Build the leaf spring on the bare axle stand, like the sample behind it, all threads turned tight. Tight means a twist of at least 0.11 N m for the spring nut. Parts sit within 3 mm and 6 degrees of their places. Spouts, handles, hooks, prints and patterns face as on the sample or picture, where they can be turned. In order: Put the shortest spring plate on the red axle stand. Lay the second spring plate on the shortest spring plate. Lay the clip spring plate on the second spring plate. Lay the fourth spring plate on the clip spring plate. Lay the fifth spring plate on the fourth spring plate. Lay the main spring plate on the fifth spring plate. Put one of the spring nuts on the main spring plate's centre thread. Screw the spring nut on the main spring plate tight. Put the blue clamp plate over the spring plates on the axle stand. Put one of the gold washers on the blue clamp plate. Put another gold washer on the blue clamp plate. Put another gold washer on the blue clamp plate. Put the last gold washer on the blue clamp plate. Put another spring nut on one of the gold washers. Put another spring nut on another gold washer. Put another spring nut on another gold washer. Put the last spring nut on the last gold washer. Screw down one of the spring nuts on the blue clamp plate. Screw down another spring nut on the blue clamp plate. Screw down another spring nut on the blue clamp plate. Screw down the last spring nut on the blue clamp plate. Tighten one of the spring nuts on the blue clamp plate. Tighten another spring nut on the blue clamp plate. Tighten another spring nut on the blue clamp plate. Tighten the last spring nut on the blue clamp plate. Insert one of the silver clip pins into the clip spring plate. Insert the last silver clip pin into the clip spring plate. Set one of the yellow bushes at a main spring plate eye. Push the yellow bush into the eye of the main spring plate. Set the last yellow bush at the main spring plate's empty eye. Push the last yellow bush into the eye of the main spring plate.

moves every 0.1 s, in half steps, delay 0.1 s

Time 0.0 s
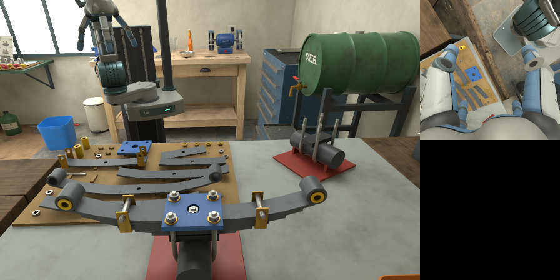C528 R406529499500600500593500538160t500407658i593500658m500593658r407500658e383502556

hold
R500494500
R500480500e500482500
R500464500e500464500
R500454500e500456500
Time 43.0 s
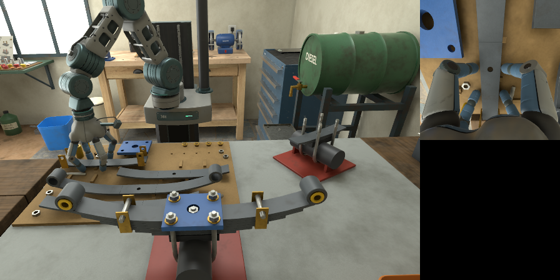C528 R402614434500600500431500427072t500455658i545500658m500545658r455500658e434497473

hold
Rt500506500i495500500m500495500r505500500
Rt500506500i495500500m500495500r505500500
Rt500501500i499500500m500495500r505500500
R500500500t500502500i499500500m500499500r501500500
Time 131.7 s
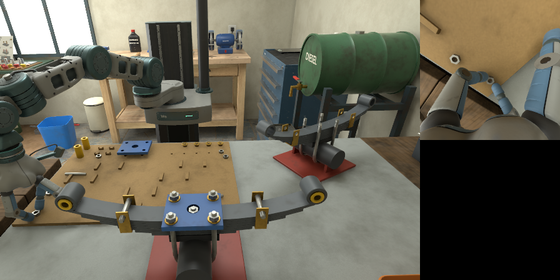C528 R385614376500600500496500400017t500482657i624500638m500518657r375500638e412534442

Rt500504500m500495500
Rt500505497i499500501m500490495r501500501
Rt500518489i495500505m500472482r504500503
Rt500521486i493500506m500467476r506500506
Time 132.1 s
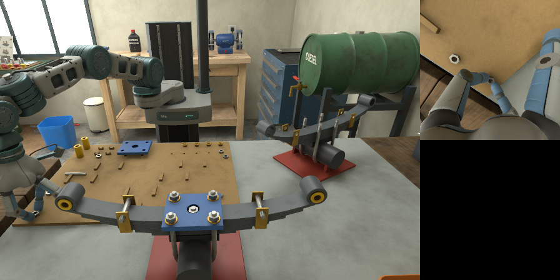C528 R385614376500600499496499400011t500485657i623500639m500515657r376500638e412534442

R501508502t500516490m500474483r507500506
Rt500508495i495500504m500484490r507500505
Rt500509495i495500504m500483490r505500504
Rt500510495i495500504m500482489r505500504
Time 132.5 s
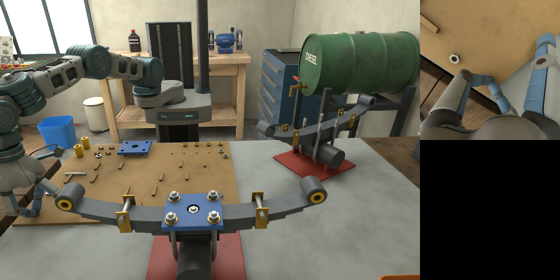C528 R385614376500600499496499400000t500490653i617500644m500509654r384500645e412534442

Rt500511494m500481488r506500504
Ri498500501m500480487r504500503
Rt500512493m500479486r502500501
R501504502t500513492m500478485r502500501
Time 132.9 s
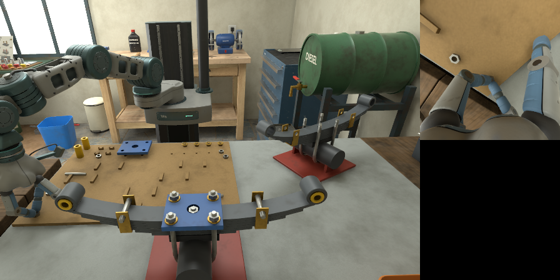C528 R385614376500600499496499400000t500490654i612500648m500509654r389500649e412534442

R501496502i497500502m500477484
R501488502t500514491i495500503r504500502
R500480500t500515491i495500503m500476483r503500502
R500476500t500516490i496500502m500475481r503500502
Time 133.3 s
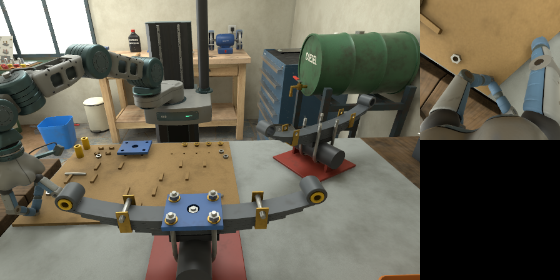C528 R385612377500600500496500400000t500490654i609500650m500509654r392500650e412534442

R500478500i497500502m500474481
R500484500t500517489m500473479r502500501
hold
Rt500518488i498500501m500471478r502500501
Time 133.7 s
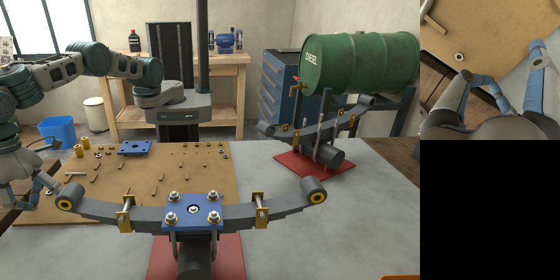C528 R385608376500600500496500400000t500490654i606500652m500509654r394500652e412532443

Rt500519487i498500501m500470476r502500501
hold
R503496505t500520486i498500501m500469474r502500501
R509490511
R520476520t500521485i498500501m500467472r502500501
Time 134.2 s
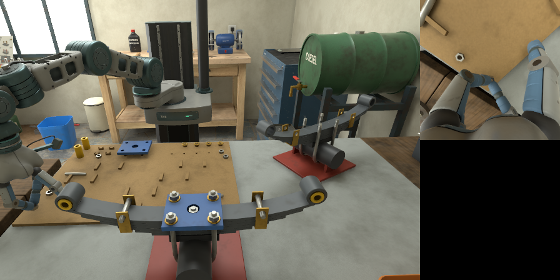C528 R385608377500600500496500400000t500490654i604500653m500509654r397500653e412531443

R532464532
R544450546t500523484i498500501m500466470r502500501
R552440555t500523483i497500501m500465469r503500501
R554436558
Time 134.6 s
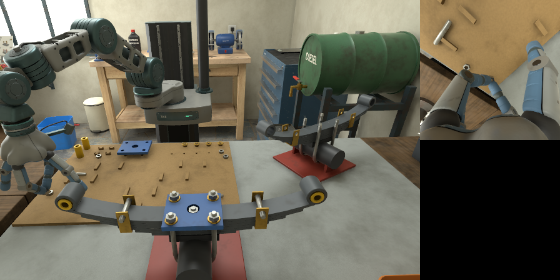C528 R393599385500600499496499400000t500490654i602500654m500509654r398500653e417518449

R555436560t500524482i498500501m500463467r502500501
R557436559
R557434559t500525481i498500501m500463465r502500501
R557434559
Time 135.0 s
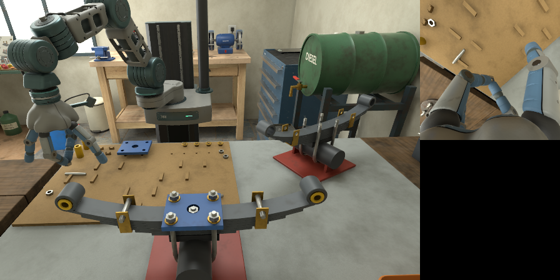C528 R405586397500600499496499400000t500490654i599500655m500509654r401500655e426502462

R557436559
R557436559
R555434560
R554436558
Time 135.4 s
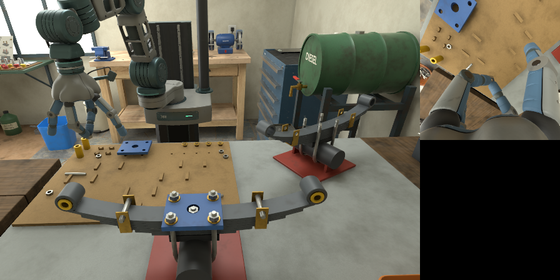C528 R417572410500600499496499400000t500491654i598500655m500509654r402500655e435493477

R552440555
R546448546
R535458537
R521472522
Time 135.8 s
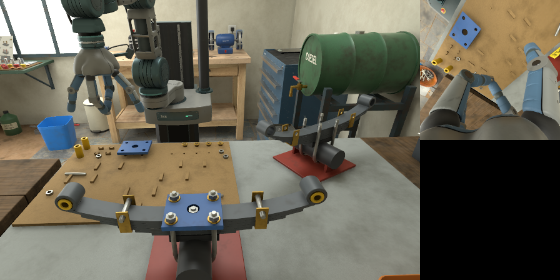C528 R427560421500600499496499400000t500491654i598500655m500509654r402500655e441489491

R512486511
R505494504
hold
hold
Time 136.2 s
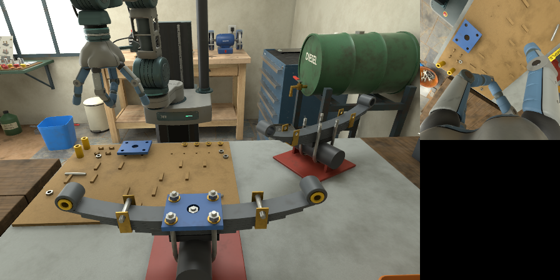C528 R430557423500600500496500400000t500491654i598500655m500509654r402500655e443489494

hold
B497500500
B489500498
B477500496
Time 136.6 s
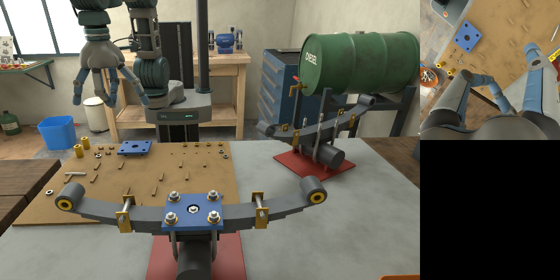C528 R430557424500600500496500400000t500491654i598500655m500509654r402500655e443489494

B465500494
B455500493
B448500491
B442501490
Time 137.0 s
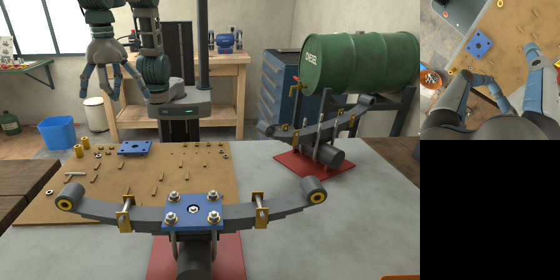C528 R427557441500600500494500400000t500491654i598500655m500509654r402500655e442489509

B438501490
B436501491
B437500492
B442500492
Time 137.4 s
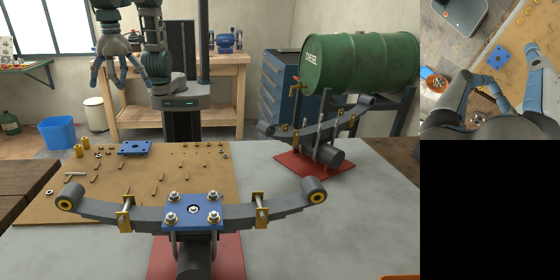C528 R423557469500600500491500400000t500491654i598500655m500509654r402500655e440489536

B448500492
B456501491
B465500494
B477500498
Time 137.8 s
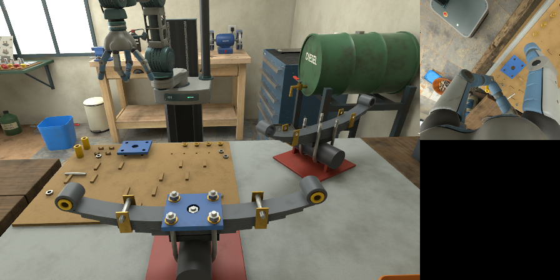C528 R420557492500600500488500401000t500491654i598500655m500509654r402500655e439489560

B489500500
B498500502
B503500510
B506500522
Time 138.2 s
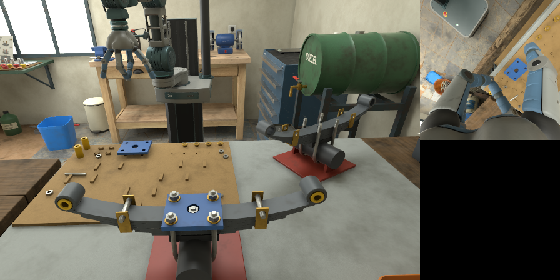C528 R421557496500600500489500401000t500491654i598500655m500509654r402500655e439489566

B509500533
R502500499 B511501542
B512501549
R503500501 B514501556
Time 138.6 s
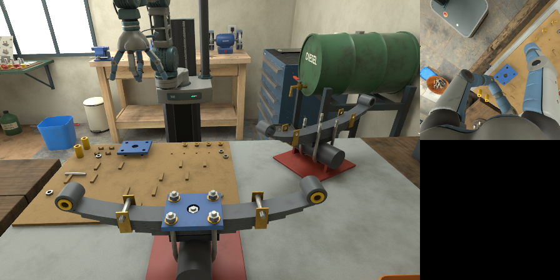C528 R435557489500600500499500400000t500491654i598500655m500509654r402500655e444489562

B516501562
B518501568
R502500499 B519501572
B520502576
